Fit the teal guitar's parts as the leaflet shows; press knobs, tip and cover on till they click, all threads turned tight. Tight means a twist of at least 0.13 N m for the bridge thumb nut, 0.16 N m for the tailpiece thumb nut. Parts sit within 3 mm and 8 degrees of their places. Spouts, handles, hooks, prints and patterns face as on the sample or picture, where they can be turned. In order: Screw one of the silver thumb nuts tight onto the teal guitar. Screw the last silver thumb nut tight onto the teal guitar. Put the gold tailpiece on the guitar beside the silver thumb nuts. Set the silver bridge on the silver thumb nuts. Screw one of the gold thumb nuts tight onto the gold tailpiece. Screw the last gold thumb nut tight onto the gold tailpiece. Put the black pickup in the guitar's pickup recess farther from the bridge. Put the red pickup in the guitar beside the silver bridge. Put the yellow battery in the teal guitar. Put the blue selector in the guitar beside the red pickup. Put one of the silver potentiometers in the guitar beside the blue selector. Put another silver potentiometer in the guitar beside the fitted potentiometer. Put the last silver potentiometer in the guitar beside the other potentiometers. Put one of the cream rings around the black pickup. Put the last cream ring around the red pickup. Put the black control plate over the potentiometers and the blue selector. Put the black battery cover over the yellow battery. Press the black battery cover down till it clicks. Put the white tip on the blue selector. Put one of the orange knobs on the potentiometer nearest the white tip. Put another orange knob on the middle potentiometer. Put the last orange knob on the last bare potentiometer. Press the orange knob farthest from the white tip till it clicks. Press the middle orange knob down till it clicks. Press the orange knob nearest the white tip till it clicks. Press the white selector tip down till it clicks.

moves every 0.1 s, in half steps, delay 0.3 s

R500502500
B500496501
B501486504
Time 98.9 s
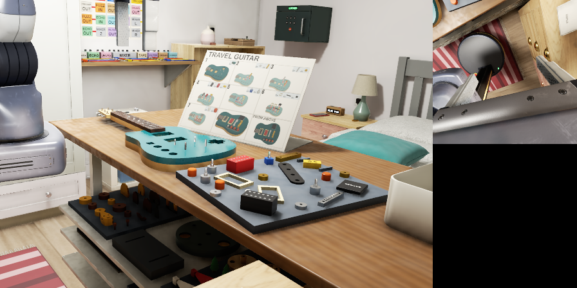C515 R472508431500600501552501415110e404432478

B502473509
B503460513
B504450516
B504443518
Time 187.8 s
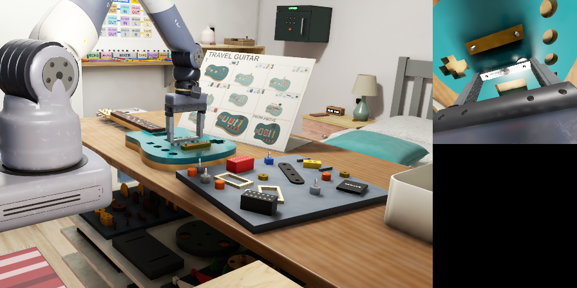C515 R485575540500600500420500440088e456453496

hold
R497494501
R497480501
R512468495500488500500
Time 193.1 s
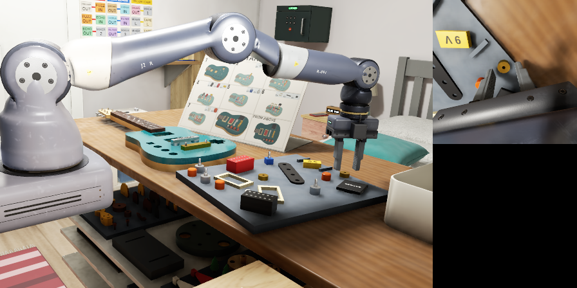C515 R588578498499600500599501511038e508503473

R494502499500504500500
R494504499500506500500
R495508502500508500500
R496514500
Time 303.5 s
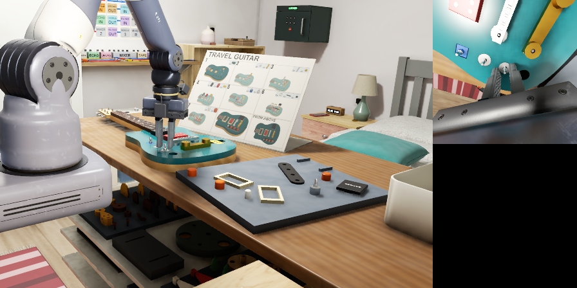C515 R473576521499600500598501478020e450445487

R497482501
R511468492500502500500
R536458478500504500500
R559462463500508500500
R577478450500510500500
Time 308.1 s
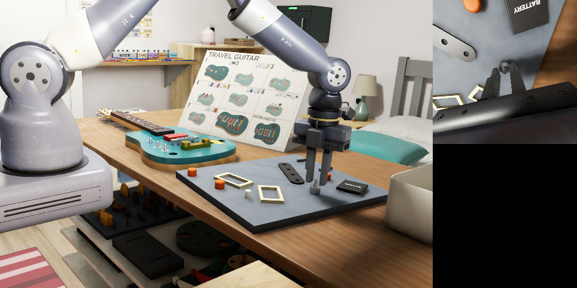C515 R562577467499600500582501442020e495466457

hold
hold
R497488501
R495474502
R485452508
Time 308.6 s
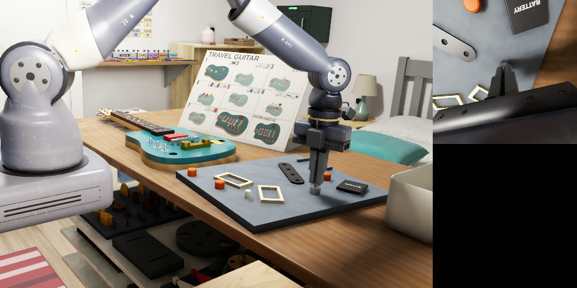C515 R562577467499600500582501442004e495466457

R469438516
R446440531
R424458542
R411476551
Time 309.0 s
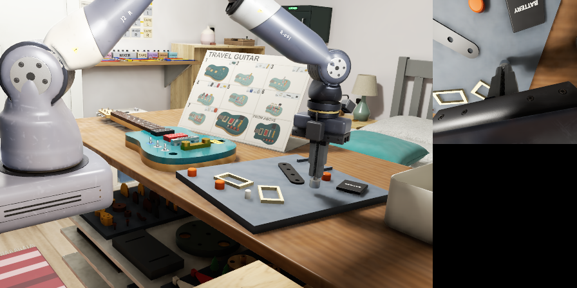C515 R561571467499600500582501442004e492463457

R408492552
R408500552
R407502554
R407502554
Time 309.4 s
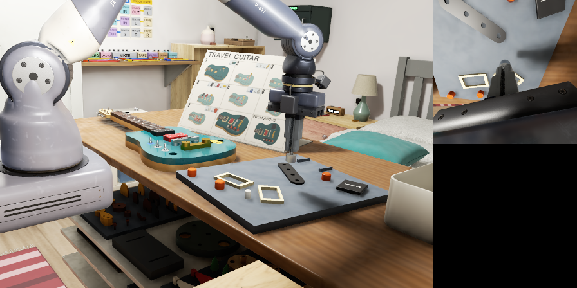C515 R546561476499600500582500442004e480451460

R408500552
R406500553
R407502554
R407502554
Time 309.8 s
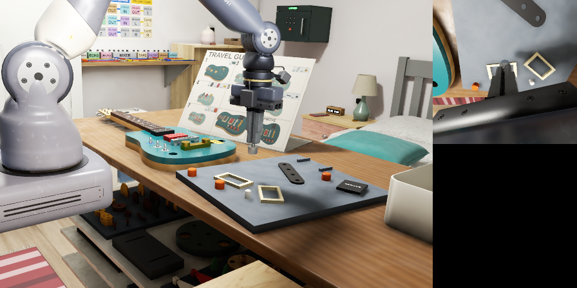C515 R526561487499600500582500442004e468445464

R407502554
R405504555
R410506553
R416512549502500501500
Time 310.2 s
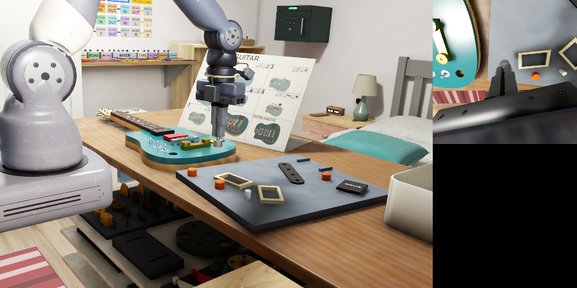C515 R505561498499600499582500442004e458440468

R426516543
R450520528
R478522513
R493516505500500500500
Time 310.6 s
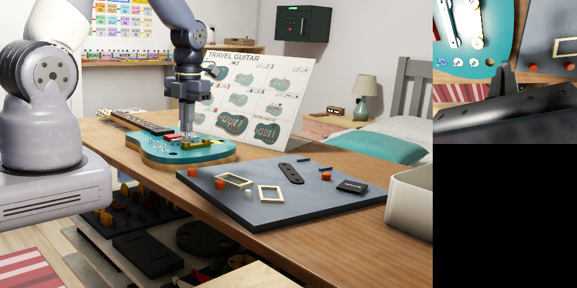C515 R486562509500600500582500442004e449438472

hold
hold
hold
hold
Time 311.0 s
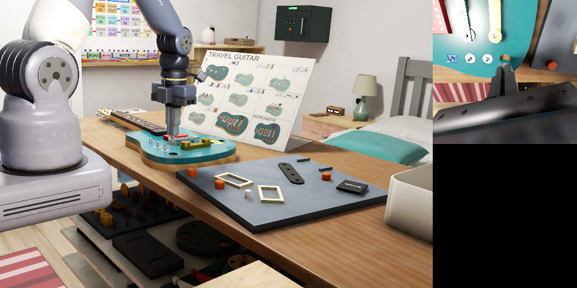C515 R479565513499600500581501442004e448439476

hold
R500502500
hold
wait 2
R498514504
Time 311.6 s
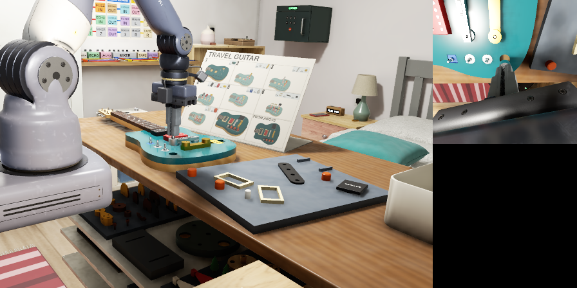C515 R479565513499600500581500442004e448439476

R498524504
R500526504
R499526502
R499520502
R499512502
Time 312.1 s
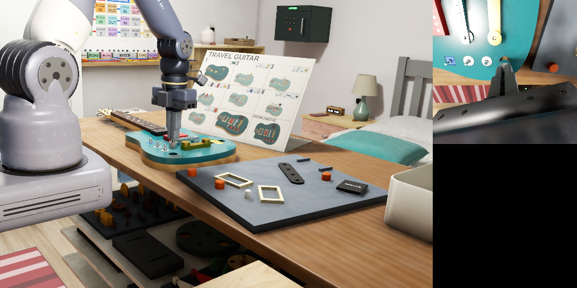C515 R479568513499600500581500442004e449440478

R499508502
R497508501
hold
hold
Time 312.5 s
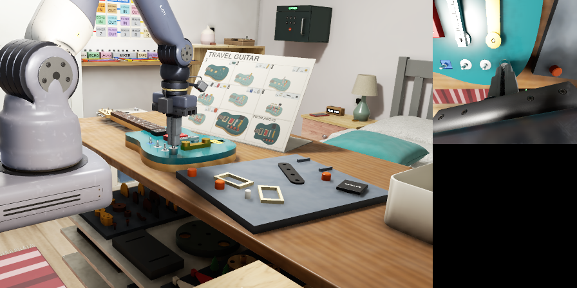C515 R480572513499600500581500442004e452442480

hold
R499508502
R499516502
R499518502
R497516501
